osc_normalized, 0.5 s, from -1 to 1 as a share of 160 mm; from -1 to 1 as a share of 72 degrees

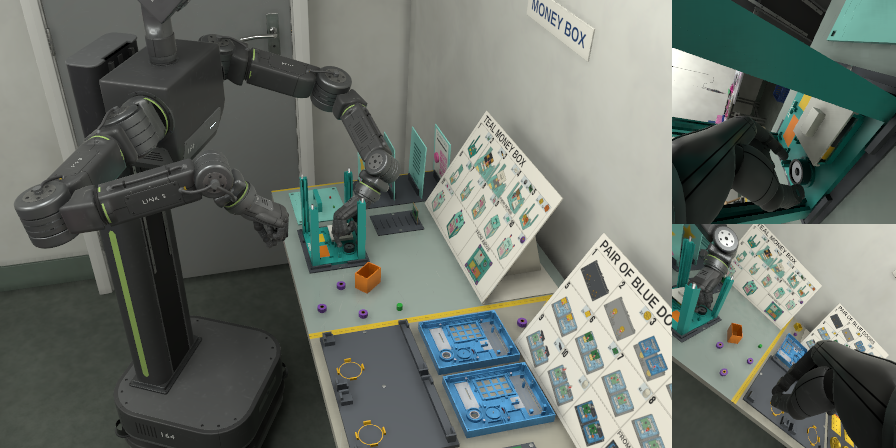R 430 -328 257, 0 0 -100, 88 48 0, 0, tips 11 34 104, 15 43 105, 5 37 57, -8 35 50, -18 34 46. L 487 -3 36, 19 -38 -91, 88 48 -2, 20, tips 12 -17 104, 13 -62 105, 5 -36 61, -8 -34 52, -18 -33 48. Base. Camera 893 -1364 1092, -25 78 -58, 96 29 -2

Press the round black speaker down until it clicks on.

[0.000, 0.000, 0.000, 0.000, 0.000, 0.000, 1.00, 0.000, 0.000, 0.000, 0.000, 0.000, 0.000, 0.000, 0.000, 0.000, 0.000, 0.000, 0.000, 0.000, 0.000, 0.000, 0.002, -0.003, 0.011, 0.000, 0.000, 0.000, 0.65, 0.004, -0.023, 0.000, 0.001, 0.030, 0.000, 0.000, 0.000, 0.000, 0.000, 0.000, 0.016, 0.002, 0.011, 0.012, 0.000, 0.000, 0.000]
